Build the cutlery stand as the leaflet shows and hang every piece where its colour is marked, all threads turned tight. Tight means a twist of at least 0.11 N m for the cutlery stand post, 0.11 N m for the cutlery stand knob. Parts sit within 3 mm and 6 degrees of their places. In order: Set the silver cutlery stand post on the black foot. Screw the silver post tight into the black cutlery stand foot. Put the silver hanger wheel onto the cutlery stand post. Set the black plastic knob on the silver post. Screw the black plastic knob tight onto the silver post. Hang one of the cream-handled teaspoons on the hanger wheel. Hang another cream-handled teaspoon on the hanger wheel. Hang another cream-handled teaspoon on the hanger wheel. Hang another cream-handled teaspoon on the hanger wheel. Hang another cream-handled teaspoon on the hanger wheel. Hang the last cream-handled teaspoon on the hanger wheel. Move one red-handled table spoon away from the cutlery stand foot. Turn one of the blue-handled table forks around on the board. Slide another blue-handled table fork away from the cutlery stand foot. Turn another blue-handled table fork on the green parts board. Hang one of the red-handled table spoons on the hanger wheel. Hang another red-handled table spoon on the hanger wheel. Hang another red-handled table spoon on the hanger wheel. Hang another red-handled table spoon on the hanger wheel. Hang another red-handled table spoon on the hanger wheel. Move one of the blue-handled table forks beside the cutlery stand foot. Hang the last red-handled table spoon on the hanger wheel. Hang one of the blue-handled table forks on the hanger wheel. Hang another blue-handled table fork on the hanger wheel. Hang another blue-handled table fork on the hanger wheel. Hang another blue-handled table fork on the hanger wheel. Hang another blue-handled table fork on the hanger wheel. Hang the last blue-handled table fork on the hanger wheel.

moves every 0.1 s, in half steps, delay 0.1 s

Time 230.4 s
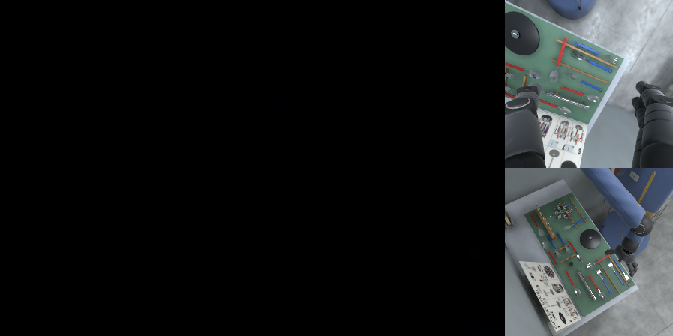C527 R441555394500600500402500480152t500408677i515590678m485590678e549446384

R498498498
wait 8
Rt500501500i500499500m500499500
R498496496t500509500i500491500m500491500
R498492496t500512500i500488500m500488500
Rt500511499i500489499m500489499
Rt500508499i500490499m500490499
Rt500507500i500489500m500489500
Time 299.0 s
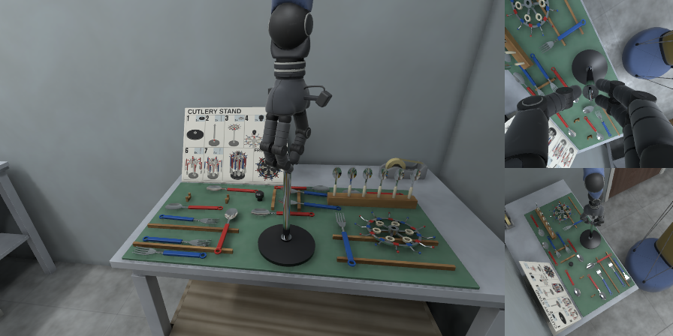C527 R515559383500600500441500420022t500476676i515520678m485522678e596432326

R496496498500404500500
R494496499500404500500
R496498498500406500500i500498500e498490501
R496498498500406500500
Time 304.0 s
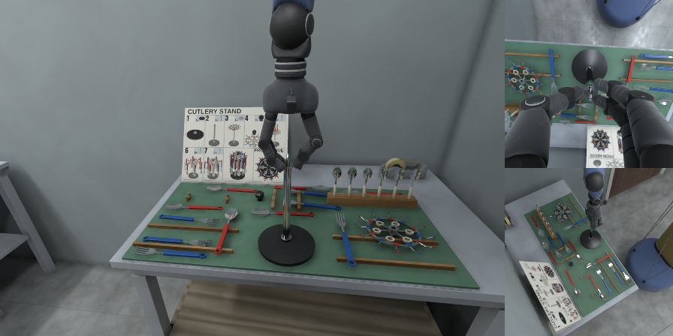C527 R515559382500600500401500515016t500479676i515518678m485518678e597435325

R499498498500514500500t500516494i500485494m500485494
R499498498502520499500t500519492i500483493m500482492
R499498498502526499500
R499498498500528500500i500483493
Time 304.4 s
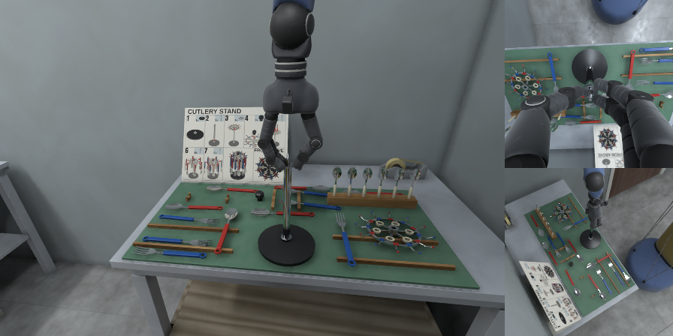C527 R515559382500600500404500527015t500480676i515517678m485518678e597436324

R499498498500528500500
R499498498499528498500e502498499
R499498498499528498500
R497498500502528499500
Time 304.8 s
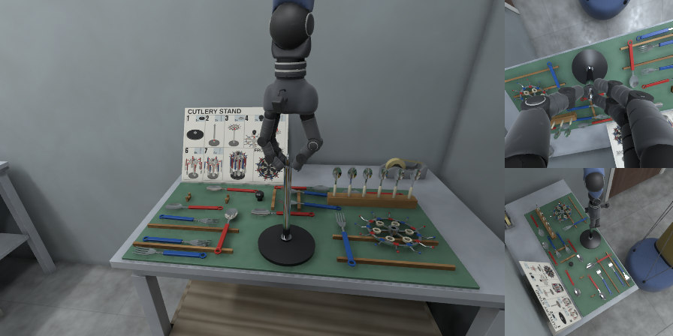C527 R515559382500600500412500547015t500480676i515517678m485518678e597436325

R499498498502528499500
R499498498500528500500
R499498498500528500500
R499498498500528500500
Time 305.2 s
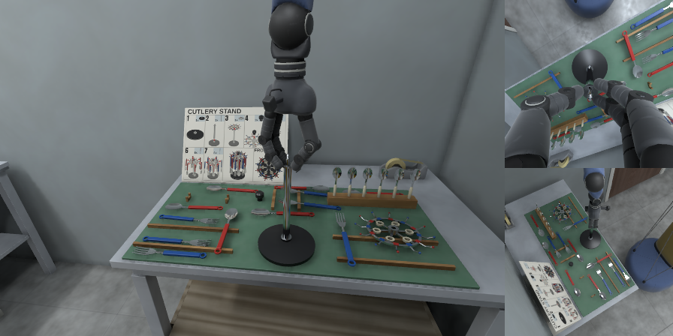C527 R515559382500600500424500565015t500480676i515517678m485518678e597437324

R499498498502528499500e505500496
R499498498502528499500
R499498498500528500500
R499498498500528500500
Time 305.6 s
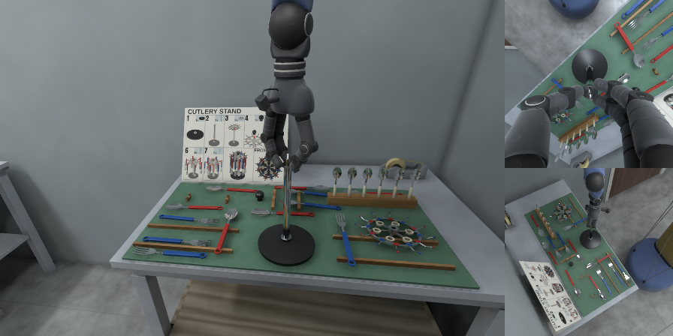C527 R515559382500600500440500580015t500480676i515517678m485518678e597437324

R499498498500528500500
R499500498500520500500
R499502498502512499500m500487495
R500506497502510499500t500512495i500491497m500493498
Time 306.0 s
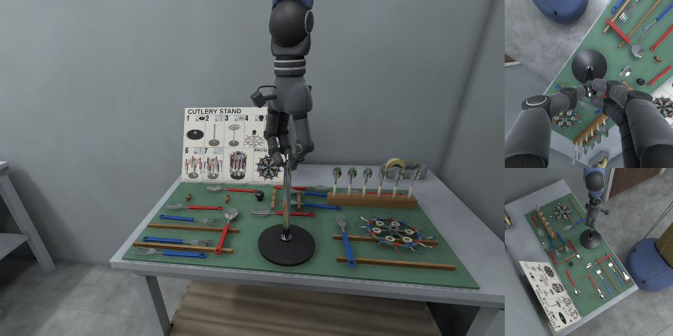C527 R515558382500600500455500589005t500486674i515513676m485513676e598438324

R499506496500510500500t500508497i500491497m500492497
R499506496500510500500
R499506496500508500500t500510496i500489496m500490496
R499506496500508500500
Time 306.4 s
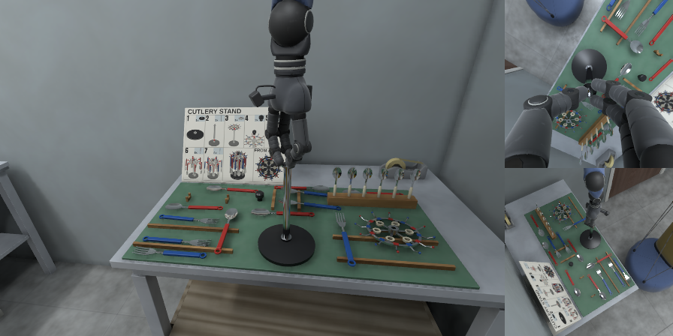C527 R515558382500600500462500592002t500488673i515513676m485513676e598438324

R499506496500510500500
R499506496499510498500t500512495i500488495m500488496e500500503
R500506497499510498500
R499506498499510498500
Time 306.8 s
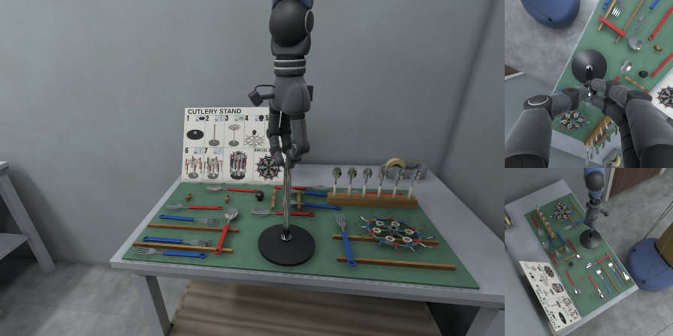C527 R515558382500600500468500595003t500488673i515513676m485513676e598438324

R499498498500498500500
hold
Rt500513495i500486495m500487495
hold
